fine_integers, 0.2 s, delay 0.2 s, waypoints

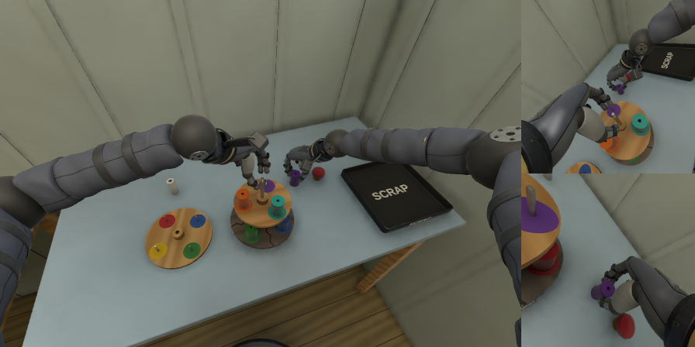R 651 -118 46, 0 0 -100, 73 68 0, 26, tips 15 25 124, 24 66 126, 7 66 125, -10 43 56, -22 42 51. L 498 2 211, -10 -29 -95, -94 33 0, 38, tips 15 -20 124, 24 -73 125, 7 -73 125, -10 -40 66, -22 -39 59. Base. Head 0 48. Camera 129 -1 632, 67 0 -74, 0 -100 0
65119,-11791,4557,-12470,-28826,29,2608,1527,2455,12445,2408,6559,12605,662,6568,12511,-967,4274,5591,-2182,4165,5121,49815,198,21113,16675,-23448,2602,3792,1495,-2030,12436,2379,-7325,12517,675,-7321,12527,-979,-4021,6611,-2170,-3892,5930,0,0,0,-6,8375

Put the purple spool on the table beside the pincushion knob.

65142,-11751,4435,-12481,-28843,37,1064,1696,4076,12037,2230,5528,12291,637,5885,12276,-976,4297,5572,-2119,4079,5140,49590,-513,16411,16690,-23375,2689,3802,1510,-2026,12431,2376,-7330,12515,682,-7324,12520,-983,-4035,6527,-2152,-3893,5943,0,0,0,-11,8371
